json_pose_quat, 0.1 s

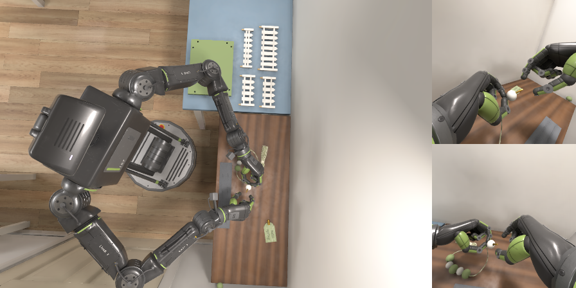R 568 51 202, 7 56 -82, 95 22 23, 17, tips 15 24 124, 15 69 125, 6 43 74, -10 41 66, -22 39 59. L 578 101 145, 28 -76 -59, -95 -13 -28, 0, tips 18 -37 106, 20 -51 108, 6 -45 63, -10 -43 56, -22 -42 51. Base. Camera 415 82 1263, -5 10 -99, 89 46 0
{"right": {"position": [0.568, 0.051, 0.202], "rotation": [0.148, -0.568, -0.767, -0.258], "gripper": 0.017, "thumb": [0.015, 0.024, 0.124], "index": [0.015, 0.069, 0.125], "middle": [0.006, 0.043, 0.074], "ring": [-0.010, 0.041, 0.066], "little": [-0.022, 0.039, 0.059]}, "left": {"position": [0.578, 0.101, 0.145], "rotation": [0.190, 0.630, -0.632, 0.409], "gripper": 0.000, "thumb": [0.018, -0.037, 0.106], "index": [0.020, -0.051, 0.108], "middle": [0.006, -0.045, 0.063], "ring": [-0.010, -0.043, 0.056], "little": [-0.022, -0.042, 0.051]}, "base": [0.000, 0.000, 0.000]}

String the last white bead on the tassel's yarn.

{"right": {"position": [0.568, 0.050, 0.201], "rotation": [0.150, -0.567, -0.766, -0.263], "gripper": 0.012, "thumb": [0.015, 0.030, 0.124], "index": [0.015, 0.065, 0.125], "middle": [0.006, 0.044, 0.074], "ring": [-0.010, 0.041, 0.065], "little": [-0.021, 0.039, 0.059]}, "left": {"position": [0.578, 0.100, 0.145], "thumb": [0.019, -0.045, 0.102], "index": [0.021, -0.042, 0.101], "middle": [0.006, -0.044, 0.064], "ring": [-0.011, -0.043, 0.055]}}
